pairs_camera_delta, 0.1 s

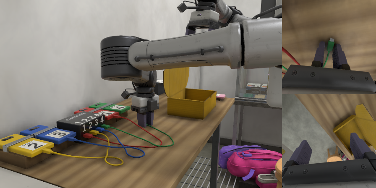R 214 -195 957, -18 98 8, -57 -17 80, 94. L 17 107 991, 1 98 21, 76 -15 63, 23. Base. Camera 330, -1 -98 -21

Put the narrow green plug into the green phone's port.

R: position x=+0 y=+0 z=+0 | L: position x=+0 y=+0 z=+0 grip=-23 | base forward=+0 left=+0 turn_left=+0.0
